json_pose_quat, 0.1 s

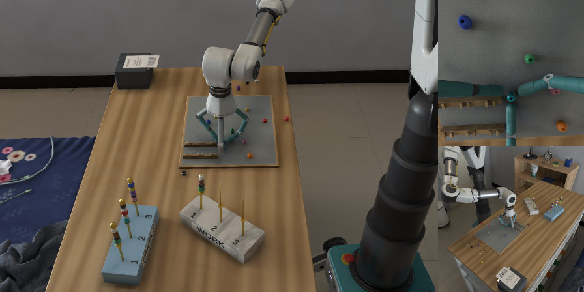R 476 -208 792, -1 0 -100, -77 64 1, 23, tips 0 -18 168, 16 9 167, -15 9 167. Base. Camera 552 836 1729, -4 -75 -66, -100 9 -4
{"arm": {"position": [0.476, -0.208, 0.792], "rotation": [0.003, 0.426, -0.905, -0.004], "gripper": 0.023, "thumb": [0.000, -0.018, 0.168], "index": [0.016, 0.009, 0.167], "middle": [-0.015, 0.009, 0.167]}, "base": [0.000, 0.000, 0.000]}

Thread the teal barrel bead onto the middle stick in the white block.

{"arm": {"position": [0.476, -0.208, 0.791], "rotation": [0.002, 0.426, -0.905, -0.003], "thumb": [0.000, -0.017, 0.168], "index": [0.015, 0.008, 0.167]}}
